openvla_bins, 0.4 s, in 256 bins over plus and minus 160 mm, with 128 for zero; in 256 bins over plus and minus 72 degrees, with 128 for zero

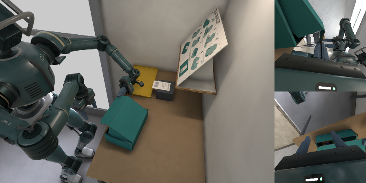R -242 105 851, 14 73 67, 38 -67 64, 70. L -103 27 951, -41 67 -62, -31 -74 -59, 2. Base. Camera 1637, 0 -70 -72

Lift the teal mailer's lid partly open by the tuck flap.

128 128 128 128 128 127 163 133 113 109 142 102 153 0 128 128 128
